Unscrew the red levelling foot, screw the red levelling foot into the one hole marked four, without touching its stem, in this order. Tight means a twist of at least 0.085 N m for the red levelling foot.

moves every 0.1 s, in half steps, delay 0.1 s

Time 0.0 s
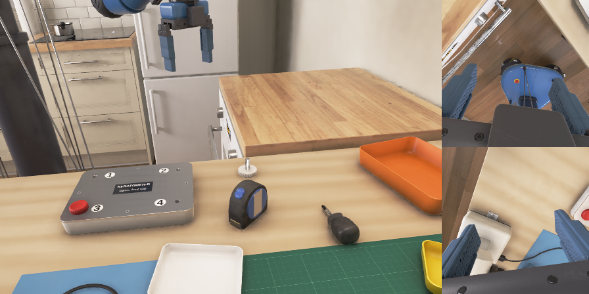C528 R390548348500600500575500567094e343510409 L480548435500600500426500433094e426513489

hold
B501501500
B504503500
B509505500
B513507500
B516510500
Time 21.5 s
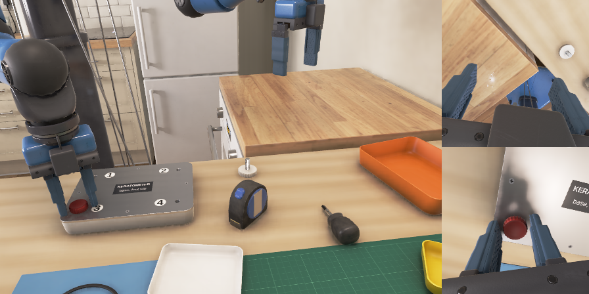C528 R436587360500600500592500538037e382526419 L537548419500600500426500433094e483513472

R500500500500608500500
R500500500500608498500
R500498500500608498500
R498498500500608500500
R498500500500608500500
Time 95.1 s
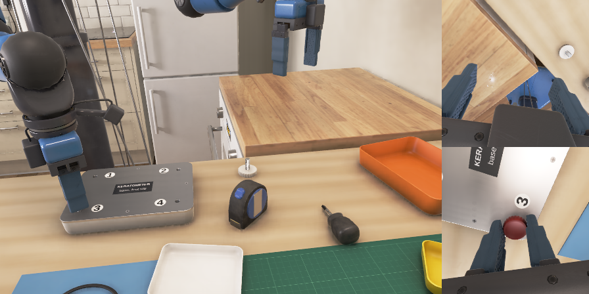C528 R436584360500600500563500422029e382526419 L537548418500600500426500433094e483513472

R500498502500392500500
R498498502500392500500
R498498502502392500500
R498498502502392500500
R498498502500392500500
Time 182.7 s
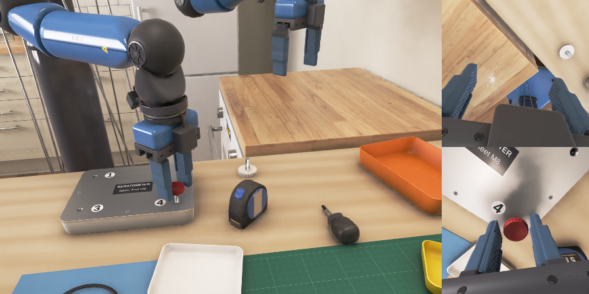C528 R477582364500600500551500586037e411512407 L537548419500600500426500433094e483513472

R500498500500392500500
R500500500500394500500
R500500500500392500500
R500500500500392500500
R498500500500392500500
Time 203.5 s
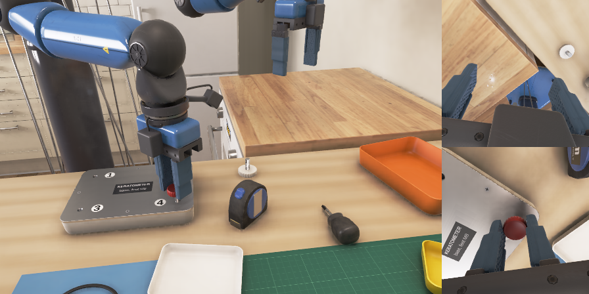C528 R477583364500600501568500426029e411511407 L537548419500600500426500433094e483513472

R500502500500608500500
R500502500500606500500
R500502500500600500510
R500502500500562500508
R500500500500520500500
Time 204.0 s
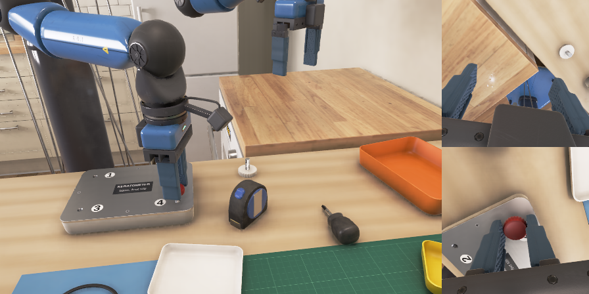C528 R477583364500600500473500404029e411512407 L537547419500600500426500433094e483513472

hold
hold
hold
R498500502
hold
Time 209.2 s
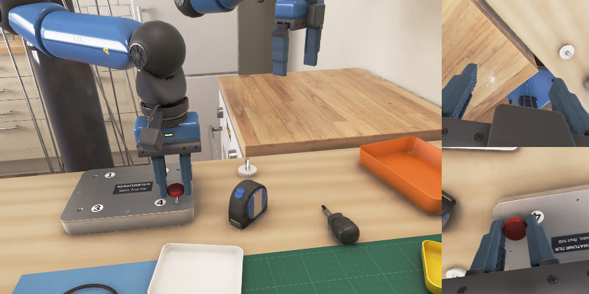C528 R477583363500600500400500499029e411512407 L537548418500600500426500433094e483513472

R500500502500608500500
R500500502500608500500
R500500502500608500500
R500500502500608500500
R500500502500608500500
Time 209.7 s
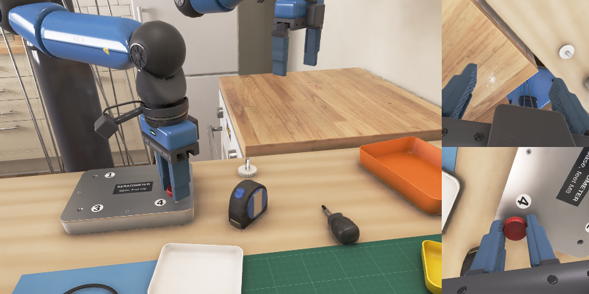C528 R477583364500600500449500586029e411512407 L537548418500600500426500433094e483513472

R500500502500608500500
R500500502500608500500
R500500500500608500500
R500500500500608500500
R500500500500608500500
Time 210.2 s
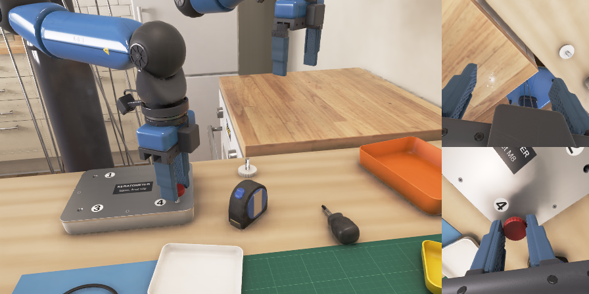C528 R477583364500600500549500587029e411512407 L537548419500600500426500433094e483513472

R500500500500608500500
R500500500500608500500
R500500500500608500500
R500500500500608500500
R500500500500608500500
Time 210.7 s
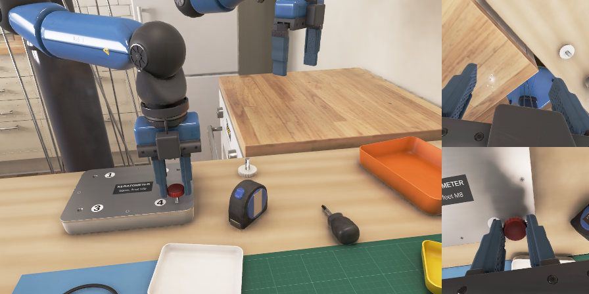C528 R477583364500600500600500501029e411512407 L537548419500600500426500433094e483513472

R500500500500608500500
R500500500500608500500
R500500500500606500500
R500500500500606500500
R500500500500608500500
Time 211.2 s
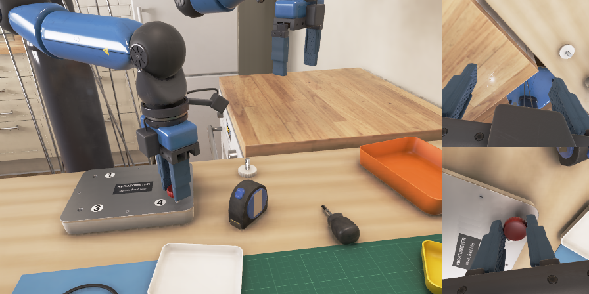C528 R477583364500600500551500414029e411512407 L537548419500600500426500433094e483513472

R498500500500608500500
R498500500500600500510
R498500500500562500508
R498500500500520500500
hold
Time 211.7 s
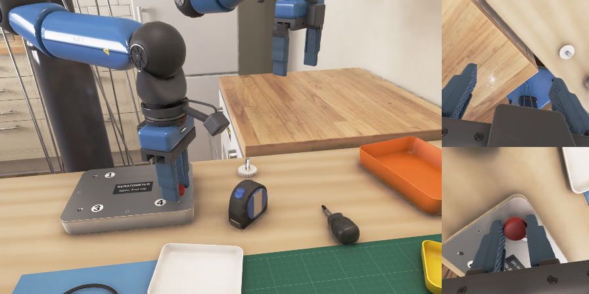C528 R477583364500600500466500406029e411512407 L537548419500600500426500433094e483513472

hold
R500498500500500500500
hold
hold
hold
R500500502500454500500
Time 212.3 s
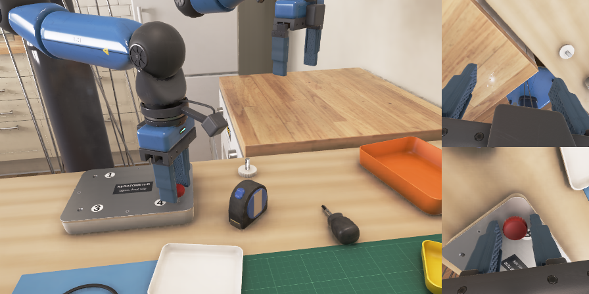C528 R477583364500600500464500407037e411512407 L537548419500600500426500433094e483513472

R500500502500406500500
R500498500500394500500
R500498500500392500500
R500500500500392500500
R500500500500392500500
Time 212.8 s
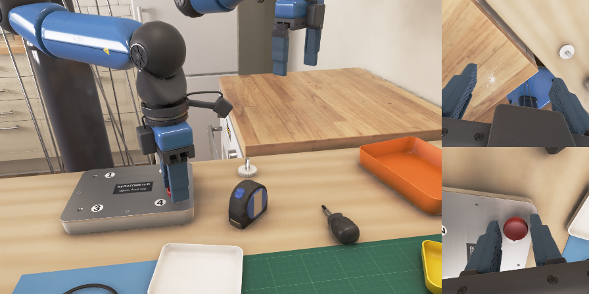C528 R477583364500600500549500413037e411512407 L537548419500600500426500433094e483513472

R500500500500392500500
R498500500500392500500
R498498500500392500500
R500498500500394500500
R500500500500394500500
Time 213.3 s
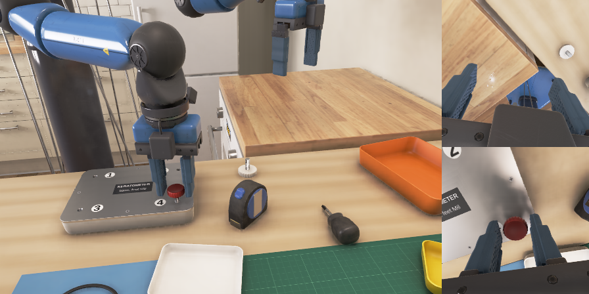C528 R477583364500600500600500499037e411512407 L537548419500600500426500433094e483513472

R500500500500392500500
R500500500500392500500
R500500500500392500500
R498498500500392500500
R498498500500392500500
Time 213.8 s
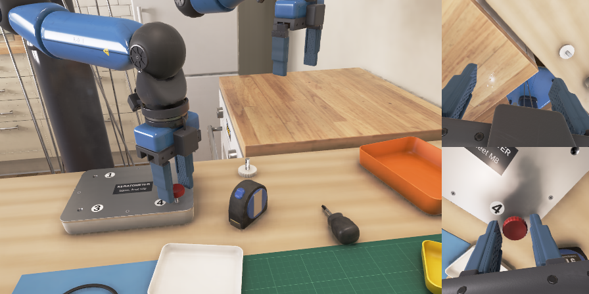C528 R477583364500600500551500586037e411512407 L537548419500600500426500433094e483513472

R500500500500392500500
R500500500498392500500
R500500500498392500500
R500500502500392500500
R500498502500394500500
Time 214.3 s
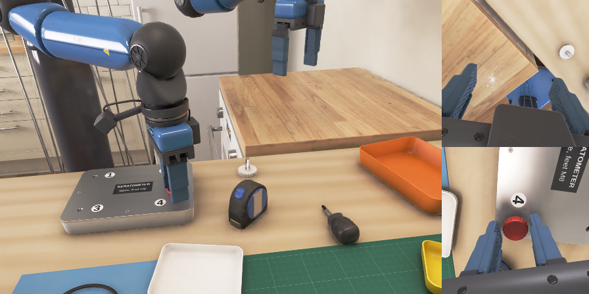C528 R477583364500600500451500587037e411512407 L537548419500600500426500433094e483513472

R498498500500392500500
R498500500500392500500
R500500500500392500500
R500500500500392500500
R500498500500392500495
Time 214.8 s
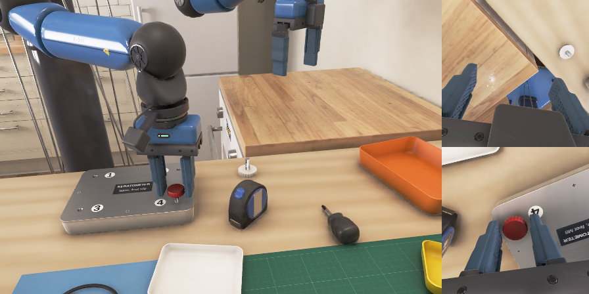C528 R477583364500600500400500502037e411512407 L537548419500600500426500433094e483513472

R500498500500392500500
R500500500500400500495
R500500500500440500500
R500498500500480500495
R500498500500496500495
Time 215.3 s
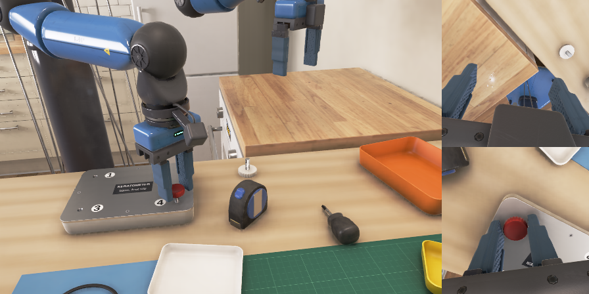C528 R477583364500600500428500430030e411511407 L537548419500600500426500433094e483513472

R500500500500500500495
hold
R500500500500502498495
hold
R500500502500500500504
hold
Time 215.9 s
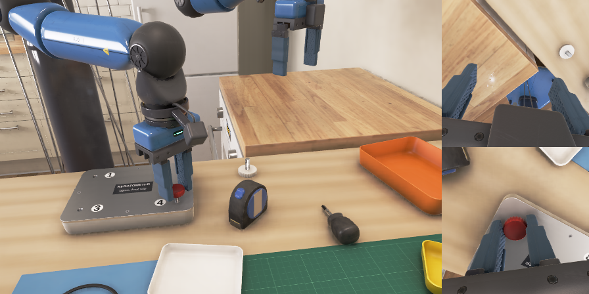C528 R477583364500600500428500430029e411512407 L537548419500600500426500433094e483513472

R500500502500508500500
R500500500500546500500
R500500500500586500500
R500500500500604500500
R500500502500608500500
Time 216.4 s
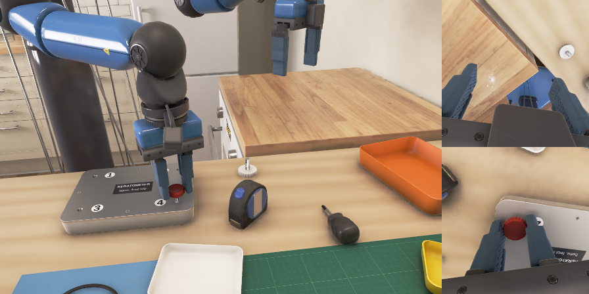C528 R477583364500600500405500469029e411511407 L537548419500600500426500433094e483513472

R500500502500608500500
R500500502500608500500
R500500502500608500500
R500500502500608500500
R500500500500608500500
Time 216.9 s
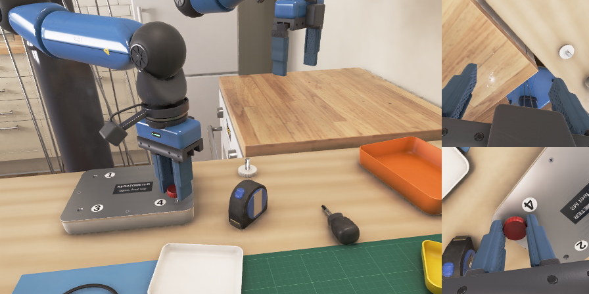C528 R477583364500600500425500567029e411512407 L537548418500600500426500433094e483513472

R500500500500608500500
R500500500500608500500
R500500502500608500500
R500500502500608500500
R500500500500608500500
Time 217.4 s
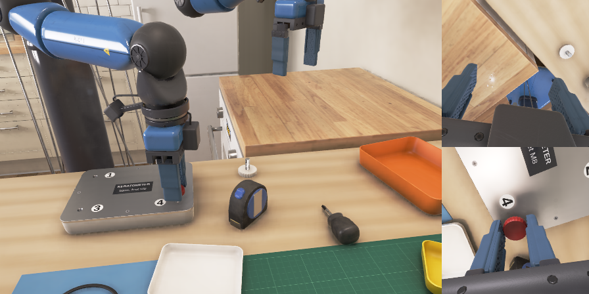C528 R477583364500600500520500598029e411511407 L537548419500600500426500433094e483513472

R500500500500608500500
R500500500500608500500
R500500500500608500500
R500500500500608500500
R500500500500608500500
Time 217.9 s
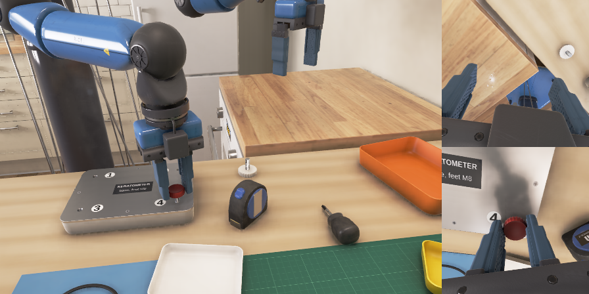C528 R477584364500600500595500532029e411511407 L537548419500600500426500433094e483513472

R500500500500606500500
R500500500500608500500
R500500500500608500500
R500500500500608500500
R500500500500608500500
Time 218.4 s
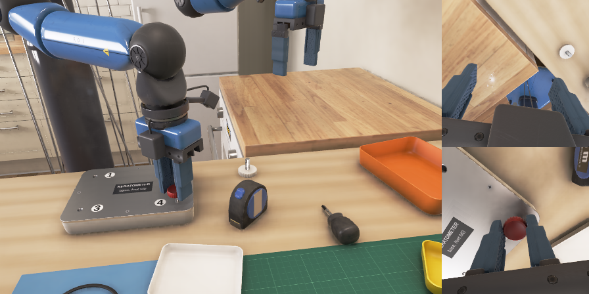C528 R477584364500600500575500434029e411511407 L537548419500600500426500433094e483513472

R500500500500608500500
R500500500500608500500
R500500500500608500500
R500500500500600500510
R500500500500560500508
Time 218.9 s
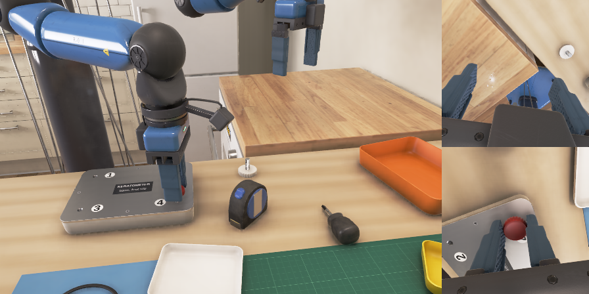C528 R477584364500600500481500402029e411512407 L537548419500600500426500433094e483513472

R500500500500520500500
hold
hold
hold
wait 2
R498498502500454500500
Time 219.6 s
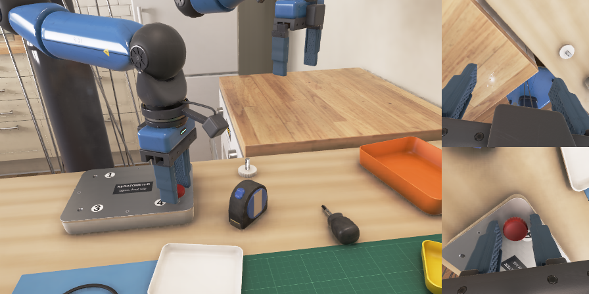C528 R477584363500600500464500407037e411512407 L537548419500600500426500433094e483513472

R498500502500408500500
R500500500500394500500
R500500500500392500500
R500498500500392500500
R500500500500392500500
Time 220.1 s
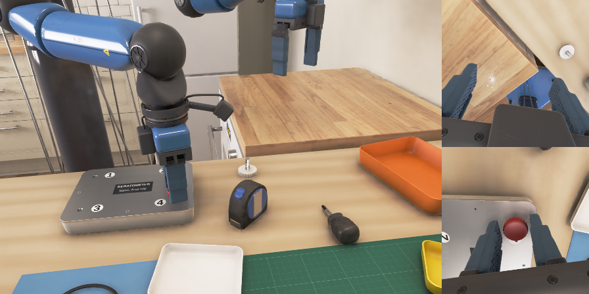C528 R477584364500600500540500408037e411512407 L537548419500600500426500433094e483513472

R500500500500392500500
R498500500500392500500
R500498500500392500500
R500498500500394500500
R500498500500394500500
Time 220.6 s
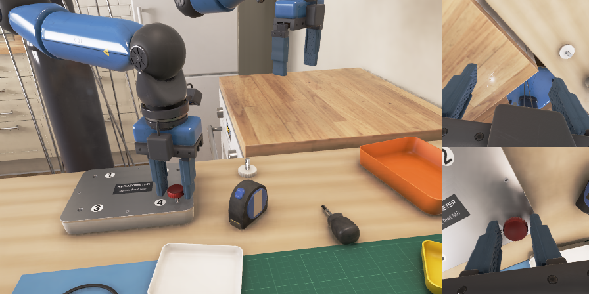C528 R477584364500600500599500489037e411512407 L537548419500600500426500433094e483513472

R498500500500392500500
R498500500500392500500
R500500500500392500500
R500500500500392500500
R500500500500392500500
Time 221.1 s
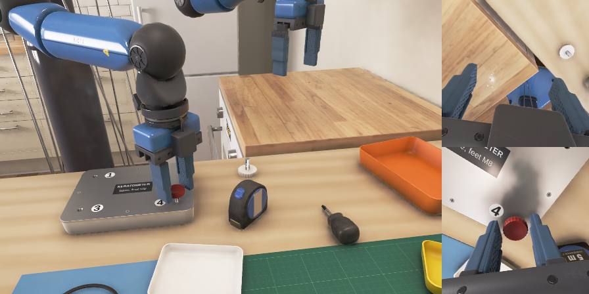C528 R477584364500600500560500580037e411512407 L537548419500600500426500433094e483513472

R500498500500392500500
R500498500500392500500
R500500502500392500500
R500500502500394500500
R500498500500394500500
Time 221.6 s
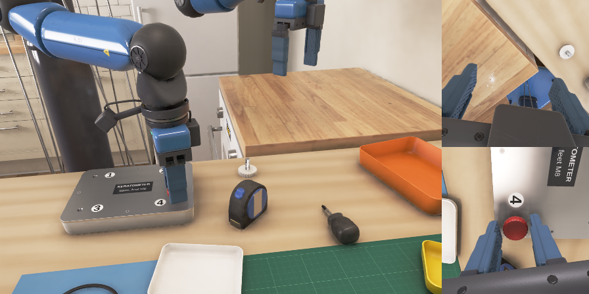C528 R477584364500600501461499592037e411511407 L537548419500600500426500433094e483513472

R498498500500392500500
R498500500500392498500
R500500500500392498500
R500500500500392500500
R500500500500392500495
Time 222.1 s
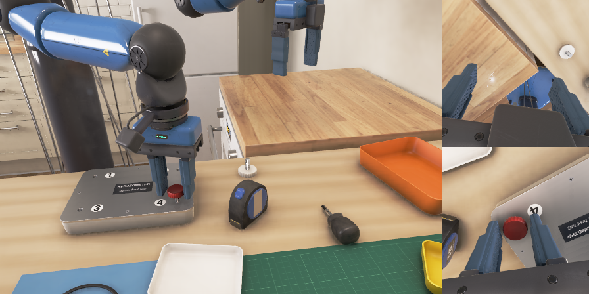C528 R477584364500600500401500513037e411512407 L537548419500600500426500433094e483513472

R500498500500392500500
R500498500500400500495
R500498500500438500500
hold
R500500500500498498495
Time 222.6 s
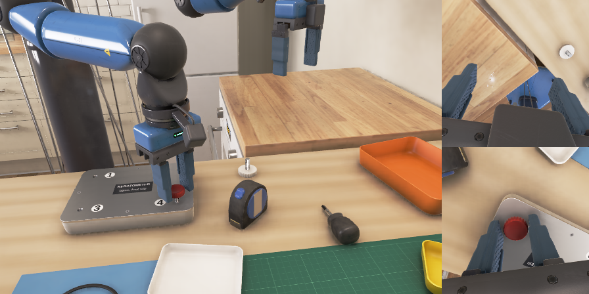C528 R477584364500600500428500431032e411511406 L537548419500600500426500433094e483513472

hold
hold
R500500502500500500495
hold
R500500502500500500495
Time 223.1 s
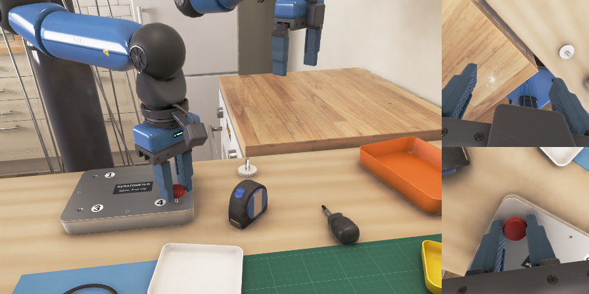C528 R477584364500600500429500430029e411512407 L537548418500600500426500433094e483513472

hold
R498500500500500500504
hold
R500500502500526500500
R500500502500570500500
R500500502500598500500
R500500502500606500500
R500500502500608500500
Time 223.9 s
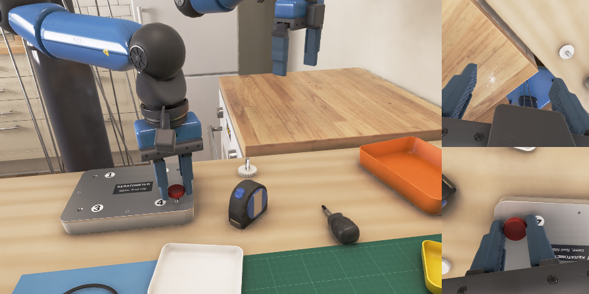C528 R477584363500600500402500479029e411512407 L537548418500600500426500433094e483513472

R500500502500608500500
R500500502500608500500
R500500502500608500500
R500500502502608500500
R500500502502608500500
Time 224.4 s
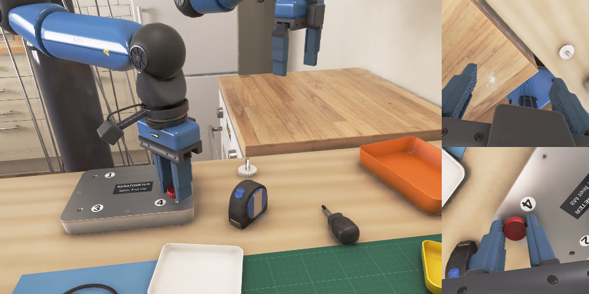C528 R477584364500600500433500574029e411512407 L537548418500600500426500433094e483513472

R500500502500608500500
R500500502500608500500
R500500502502608500500
R500500500502608500500
R500500500500608500500
